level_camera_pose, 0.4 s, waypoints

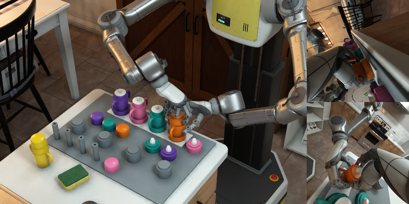R 52 1249 1454, 0 100 0, 82 0 -58, 53, tips 13 16 134, 27 86 136, 6 84 135, -11 47 61. L 56 1312 1459, -68 32 -66, 69 0 -72, 49, tips 13 -17 134, 25 -83 135, 6 -83 135, -11 -83 131. Base. Camera 1366, -2 63 78, 100 3 0
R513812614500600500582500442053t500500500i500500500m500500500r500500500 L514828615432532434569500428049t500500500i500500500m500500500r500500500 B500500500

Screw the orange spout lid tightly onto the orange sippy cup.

R513812614500600500599500486063t499494500i499507499m500508500r500498503 L514828615432532435569500428034t505445477i498532491m499518495r500508499
